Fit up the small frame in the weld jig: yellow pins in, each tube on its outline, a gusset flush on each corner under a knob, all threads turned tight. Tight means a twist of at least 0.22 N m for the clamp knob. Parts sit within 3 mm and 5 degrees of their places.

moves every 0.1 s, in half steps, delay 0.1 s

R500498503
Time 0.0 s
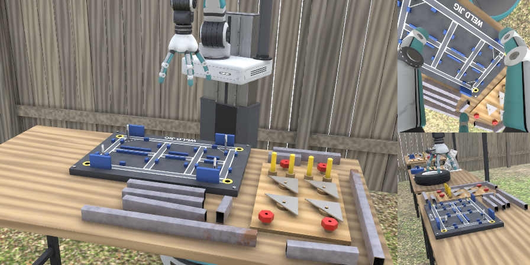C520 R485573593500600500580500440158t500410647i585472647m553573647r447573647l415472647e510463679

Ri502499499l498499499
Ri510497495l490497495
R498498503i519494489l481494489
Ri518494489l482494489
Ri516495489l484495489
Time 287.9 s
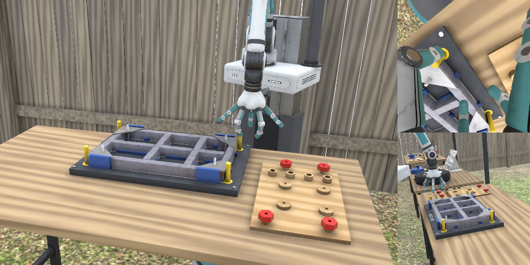C520 R548620585499600501491501400088t500441647i613464629m529540647r472539647l387463629e557467631

R529498479500454500500t500509500m493491500r507490500
R528498481498452499500t500510500m497495500r503496500
R527498480498452499500t500510500m497495500r503496500
R527498480500452500500t500511500m498497500
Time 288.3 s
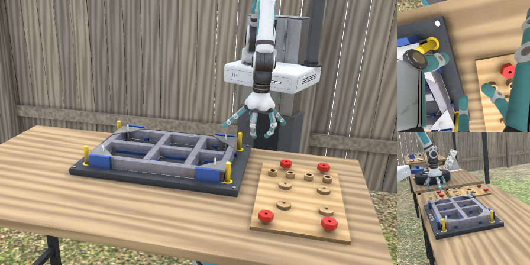C520 R554620580499600501528501404067t500453647i613464629m523532647r478531647l387463629e560468629

R528500481500452500500t500506500
R529500479501452498500t500506500
R528500481501454498500t500504499m498497499r502498499
R528500481498454499500t500510496i497501502m495493497r505494497l502501502
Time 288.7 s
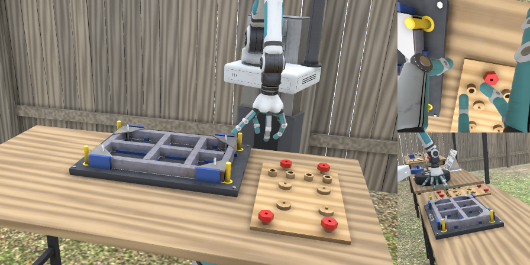C520 R561620575499600501560502420057t500462647i613464629m521529647r479529647l387463629e562470626

R528500481498452499500t500502500i499500500m499499500r500500499l500499500
R528502481498452499500t500500501m501502501r498502501l500500499
R528504481500452500500i502499498
R528506481500452500500i501500500l499500499
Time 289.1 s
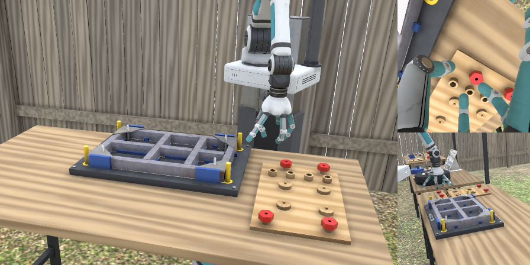C520 R567621570498600501585502448055t500464647i612464629m520528647r479528646l390464631e565472623

R528508481500452497500
R526512481500454497500i500500501l498499498
R524516483500454500500l496499496
R523522485500454500500
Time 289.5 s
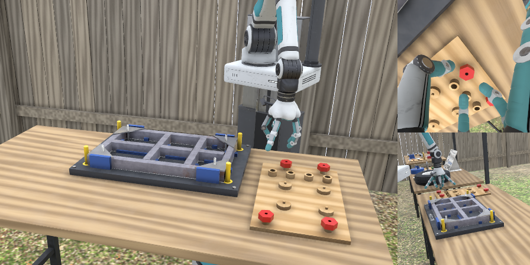C520 R573624565499600501598501482055t500464647i612464630m521529647r479529647l390464632e568475618

R519528487498460499500i501499499
R514534490498472499500
R508534496500482500500
R503530500i501500499
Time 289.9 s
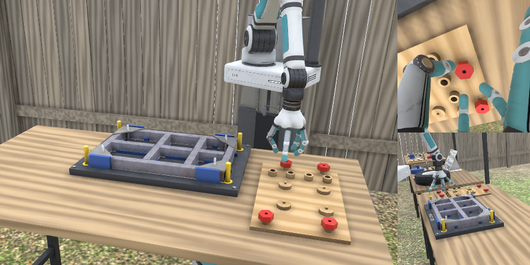C520 R577631562499600501600501505056t500464647i613463629m521529647r479529647l389464631e570480612

R502522501
R500516503
R499508504
hold
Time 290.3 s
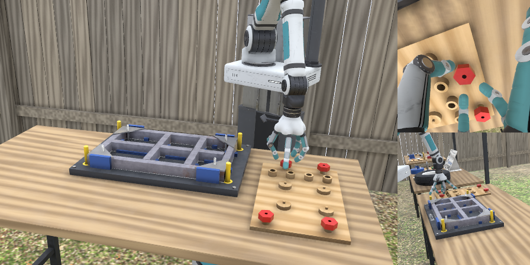C520 R577636562499600500600501506056t500464647i613463629m521529647r479529647l389464631e571482609

hold
R499498502
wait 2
R500510503498500499500t500502500m499498500r501499500l498499498
R499520504t500506500m497495500r503496500
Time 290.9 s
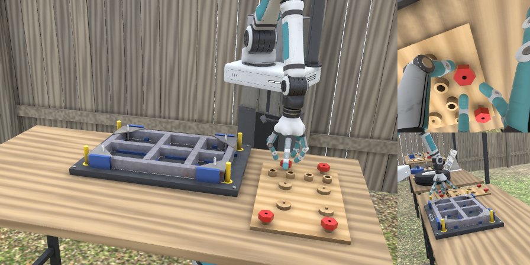C520 R577636562499600500600501506055t500464647i613463629m521529647r479529647l389464631e571483608

R499524504t500509500m495493500r505493500
R500522503t500511500m493491500r507491500
R500512503t500506500m496495500r503496500
Rt500505500m497496500r503496500
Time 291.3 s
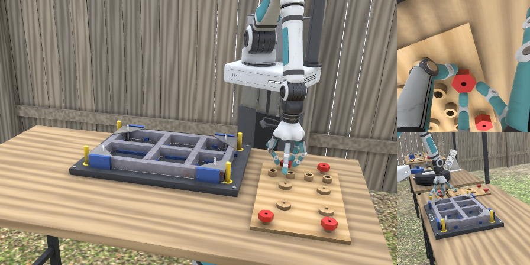C520 R577641562500600500600500506037t500474647i613463629m515521647r484522647l389464630e571486605

Rt500507496i499500501m496495497r504495497l499500499
R499500502t500518490i496501504m490486492r510486492l502501501
Rt500525484i494502505m486481486r514481487l505502504
Rt500523486i493502506m487482488r513482488l507502505
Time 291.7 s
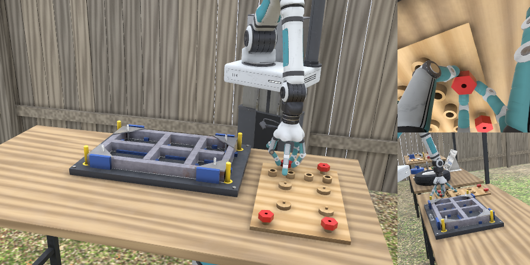C520 R577641562500600500600500506034t500476646i611464631m515520647r485521647l391465633e571486605

Rt500518490i494502505m490487491r510485491l505501504
Rt500519489i494502505m489486491r510483490l503501502
R500494503t500521488i494502505m488485490r511482489
R498480503i494502504
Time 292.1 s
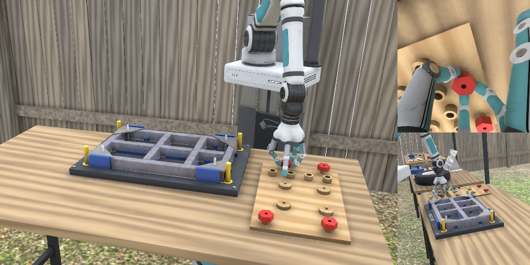C520 R577641562500600500600500506033t500477646i604466637m515519646r485521646l400467640e571486605

R493462507500496500500i497501502l503501502
R472444522500484500500l504501503
R450432536500472500500i497501502l504501503
R428436549500460500500l501500501
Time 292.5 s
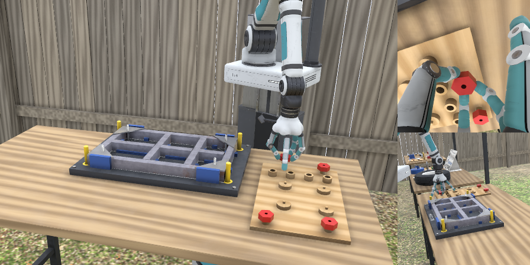C520 R573632565500600500599500514033t500477646i599468640m515519646r485521646l402468641e567477614

R412446558501452498500t500524486m486482488r513480487l498499498
R404458562501450498500t500526483m484480486r514477485
R401468567500450500500t500529481m483478484r515475483
R400478569500448503500
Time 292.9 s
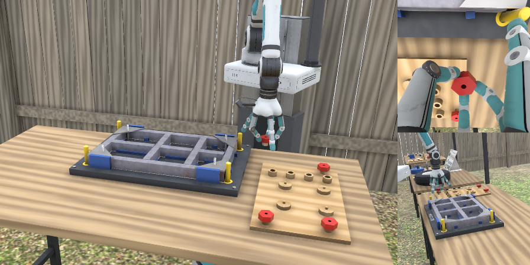C520 R553621578501600499588499548032t500477646i596468642m514519646r485521646l404469643e557469629

R401482567500450503500
R406488563502458501500m484479484r516476483
R416496556502466501500
R441506539502480501500
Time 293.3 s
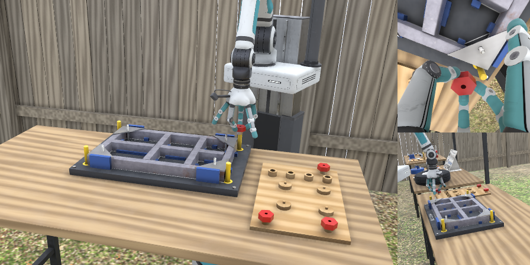C520 R533618592501600500567499575032t500477645i596469642m514519646r485521646l405469643e550466637

R468514521
R486512510t500526484m485481486r514477485
Rt500521488i499501501m488485490r511481488l496499497
Rt500520489i499500500r511482489
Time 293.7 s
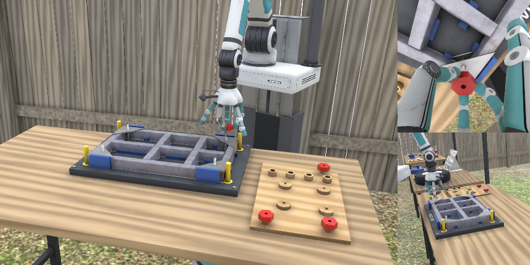C520 R526620596501600500562499578032t500477646i596469642m514519646r485521646l405469643e547467636

Ri500500499
Ri501500499
Ri498501501
Ri496502502m489486491
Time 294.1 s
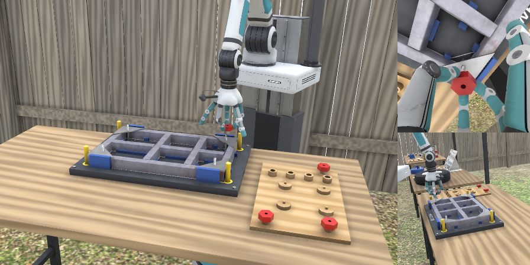C520 R526620596500600501562499578033t500476646i596469642m514519646r485521646l406469644e547467636

hold
hold
R499502502i497501501
R496504502
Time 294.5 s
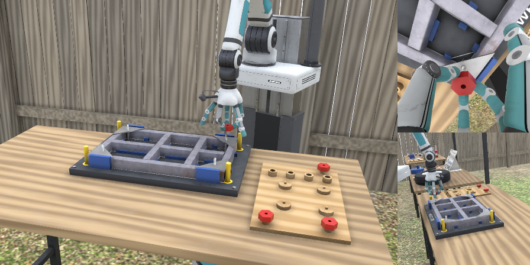C520 R526621596500600501562499578033t500476646i591471644m514519646r485521646l406469644e547467636

R495506504
R498508503
R499508502
R499508502
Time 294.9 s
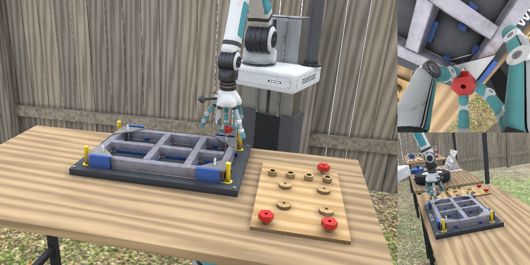C520 R526623595500600501562499578033t500476646i589472645m514519646r485521646l406469644e545468634

R500510503
R500510503
R500510503
R499510504
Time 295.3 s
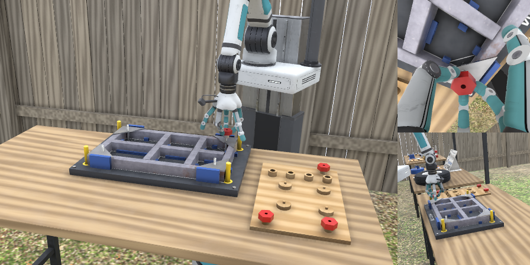C520 R526625595500600501562499578033t500476646i589472645m514519646r485521646l406469644e544469632

R498510503
R499508502
R500504503
R500498503t500524486m486483488r513478486l495498496
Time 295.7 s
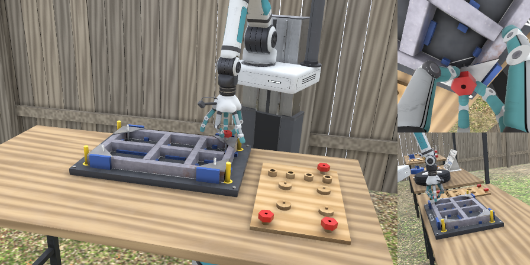C520 R525627596500600500562499578033t500476646i589472645m514519646r485521646l406469644e543470630

Rt500526484m485482487r514477485
hold
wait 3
R500498503500522500500t500523487i499500501m487484489r512479487
R500498503500550500500t500520489m489486491r511482489
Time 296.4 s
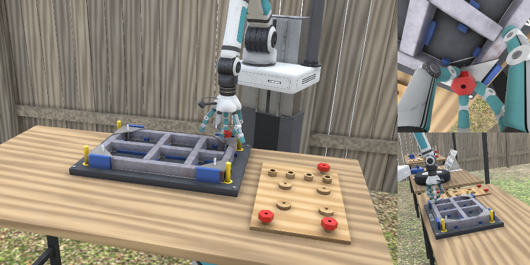C520 R525627596500600500567499574032t500477646i589471645m514519646r485521646l406469644e543470630

R499500504500576500500t500521488m488485490r511480488
R499500504500594500500t500525484m485482487r513477485
R501498506500602500500t500528482i500500499m484480485r515475483
R501498506500602500500
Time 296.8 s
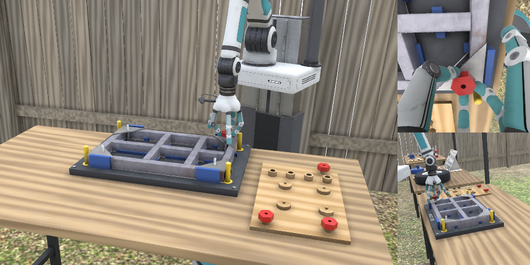C520 R526627596501600500599499516032t500477646i588472646m514519646r485520646l406469644e543470631

R502500504500602500500m484480485r516475482
R502498504500600500500
R500498503500600500500
R500500503500602500500
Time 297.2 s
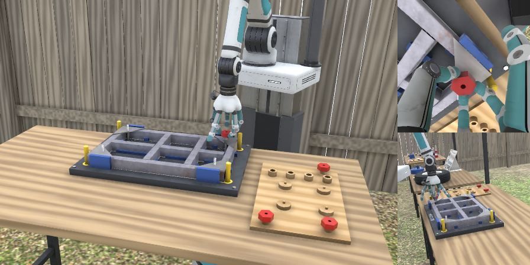C520 R526627596500600500582500443032t500477646i588472645m514519646r485521646l406469644e544470631

R500498503500602500500
R500498503500600500500
R500498503500600500500
R500498503500602500500
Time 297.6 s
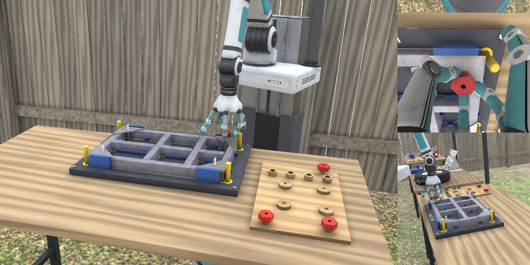C520 R526627596500600500520500402032t500477646i588472645m514519646r485521646l406469644e544470631

R500498503500602500500
R500498503500600500500
R500498503500600500500
R500498503500602500500
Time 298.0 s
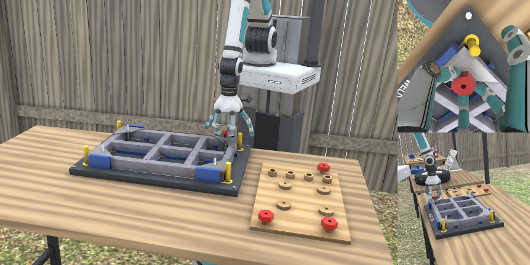C520 R527627596499600500446500416032t500477646i588472645m514519646r485521646l406469644e544470630

R500498503500602500500
R500498503498600499500
R499498502498600499500
R499498502500602500500
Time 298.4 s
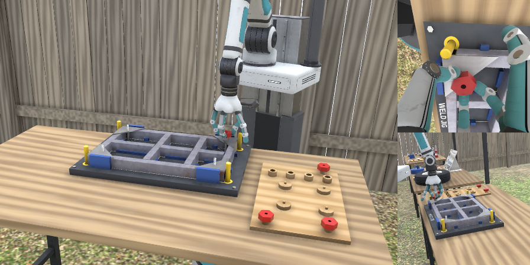C520 R526627595500600500403500477032t500477646i588472645m514519646r485521646l406469644e544470630

R499498502500602500500
R498498503500604500500
R498498503500606500500r515474482
R498498503500606500500
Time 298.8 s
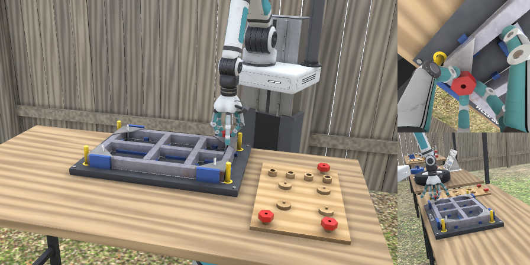C520 R526627595500600501415500553032t500477646i588472645m514519646r485521646l406469644e544470630

R499498504500604500500
R499498504500604500500
R499498504500606500500
R499498504500606500500
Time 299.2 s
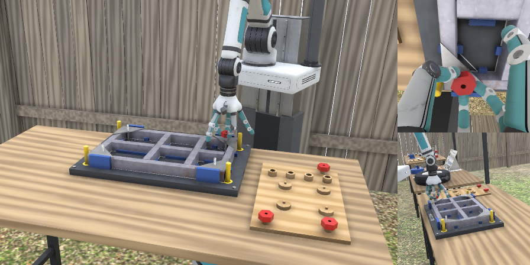C520 R526627595500600500479500598032t500477646i588472645m514519646r485521646l406469644e544470630

R499498504500606500500
R499498504500578500500
R500498503500534500500
Rt499526484i500500501m485483487r513476483
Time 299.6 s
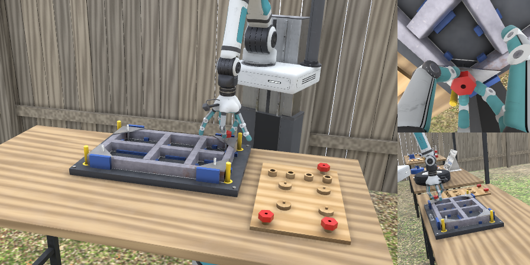C520 R526627595501600500533500594032t500477646i588472645m514519646r485521646l406469644e543470630

Rt499520489i499500501m488488491r510479487l495499497
Rt500522487i499500501m487486490r512479486
R502498504500498500500t500511495m494493496r506489495l498499499
R504500505499494502500t500501500i501500499m500499500r501500500l502500501
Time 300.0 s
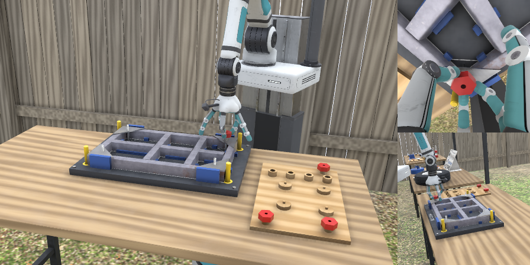C520 R526627595501600500533500594033t500476646i588471646m514519646r485521646l403468642e543470630

R504500505499482502500t500500499i501500499m501500500r500501500
R502500504500468500500t500500499m500501500
R502500504501444498500r499501500l502501501
R502500504500418500500t500500499i503499499m500502500r498501500l499500499
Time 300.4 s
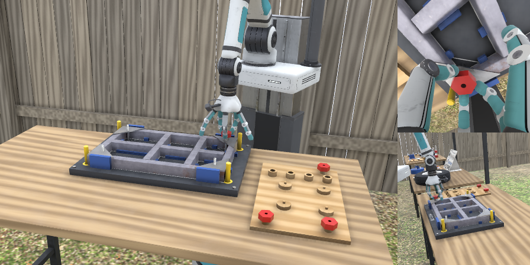C520 R526627595500600500509500600037t500473646i589471645m516520646r485522646l406469644e544470630

R502500504500402500500t500496500i508497496m503506500r496504500l494498496
R499498504500398500500t500494500i512496493m505507500r497504500l487496491
R499498502498398499500i513496492l488496491
R499498502498398499500i512496492m502502500l490497492
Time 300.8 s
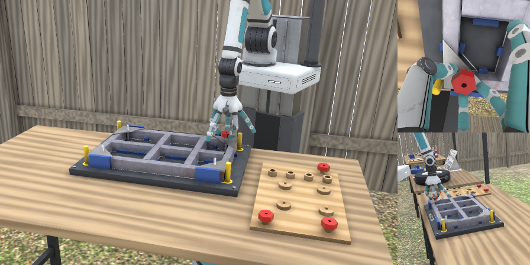C520 R526627596500600500438500578048t500468646i600468639m519527646r481525646l396466637e544470630

R499498502500398500500i509497493l492498493
R498498503500398500500i508497494l494498495
R499498502500396500500i506498495
R500498503500394500500l498499498
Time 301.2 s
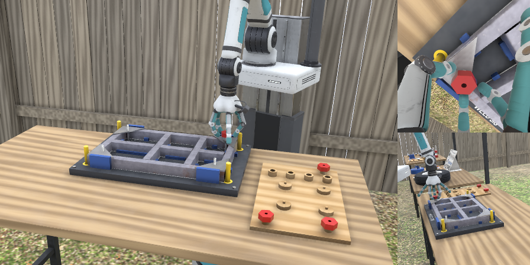C520 R526627596500600500401500512050t500467646i612464630m520527646r481526646l388463630e544470630

R500498503500394500500i501500499
R499500504500394500500
R498500503500394500500l498499498
R499498502500394500500i504499496l497499497
